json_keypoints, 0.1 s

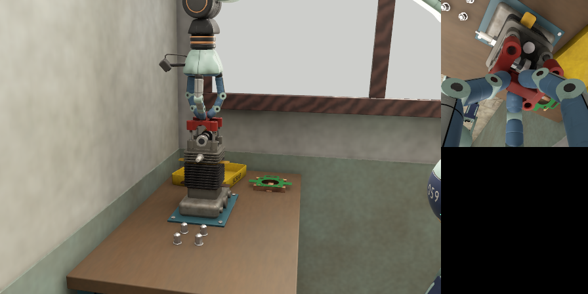R 586 -161 253, -1 -1 -100, -17 -98 1, 11, tips 0 -13 146, 12 6 146, -13 7 146. Base. Camera 520 792 411, 2 -97 -25, -100 -3 1
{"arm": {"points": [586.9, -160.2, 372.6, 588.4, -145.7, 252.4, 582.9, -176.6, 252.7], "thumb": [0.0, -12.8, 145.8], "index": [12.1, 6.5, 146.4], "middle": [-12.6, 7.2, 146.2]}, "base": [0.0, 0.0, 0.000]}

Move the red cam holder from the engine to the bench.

{"arm": {"points": [587.0, -160.2, 386.6, 587.4, -151.3, 266.5, 583.9, -171.0, 266.7], "thumb": [0.0, -5.1, 142.0], "index": [-0.8, 0.5, 139.4], "middle": [-0.8, 1.3, 140.1]}, "base": [0.1, 0.0, 0.000]}
